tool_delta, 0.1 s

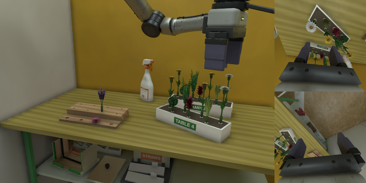R 187 67 464, 0 100 0, -63 0 -78, 94. L 339 143 902, 0 100 0, -95 0 30, 57. Base. Camera 454, 0 28 96, 100 -1 0

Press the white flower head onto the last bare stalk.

R500500500 L478527503499500500500 B500500500
